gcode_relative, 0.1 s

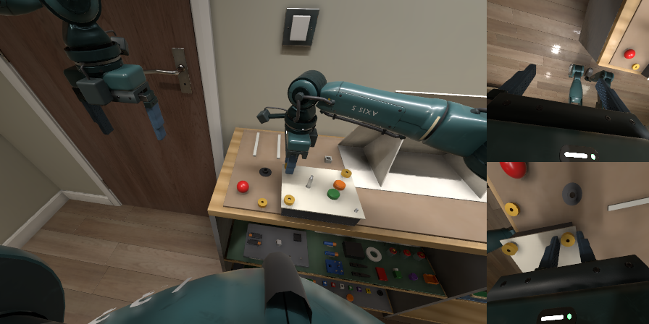R 495 -52 72, 0 0 -100, 100 3 0, 32. L 394 288 217, 0 0 -100, 0 -100 0, 110. Base. Camera 110 13 438, 71 12 -69, 16 -99 0

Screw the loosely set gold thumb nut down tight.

T1 G91 G1 X0.0 Y0.0 Z0.0 A0.0 B0.0 C11.1 S31.6
